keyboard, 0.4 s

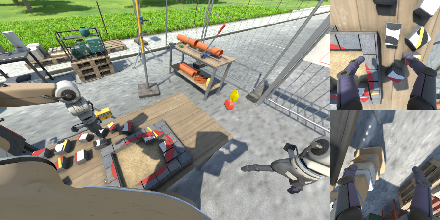R 380 477 91, 0 100 0, 88 0 -47, 126, tips 0 -74 146, 0 74 147. L -356 561 324, 0 100 0, -56 0 83, 98, tips 0 58 146, 0 -57 147. Base. Camera 1484, 0 73 68, 100 0 0

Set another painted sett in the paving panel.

L> a11 f8 w80 q3
